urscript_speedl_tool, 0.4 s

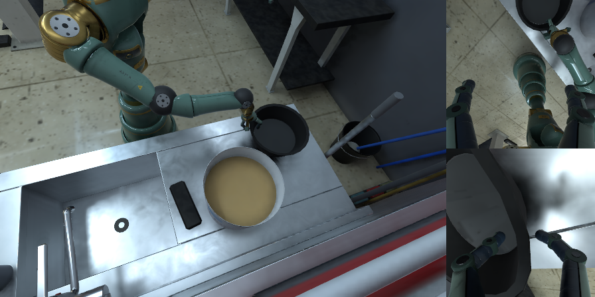R 180 704 457, 37 93 -4, -92 38 8, 29, tips 0 -20 96, 0 19 96. L 165 288 601, 0 100 0, -44 0 -90, 83, tips 0 50 96, 0 -49 97. Camera 1558, 8 89 45, 100 -9 0

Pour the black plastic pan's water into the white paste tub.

speedl(in_tool([-0.001, 0.000, 0.059, 0.00, 0.00, 0.00]), a=5) # right
rq_move(228) # right
set_thumb([0.000, 0.002, 0.003]) # right
set_index([0.000, 0.006, 0.003]) # right
speedl(in_tool([0.000, -0.001, 0.000, 0.00, 0.00, 0.00]), a=5) # left
rq_move(0) # left
set_thumb([0.000, 0.000, 0.000]) # left
set_index([0.000, 0.000, 0.000]) # left
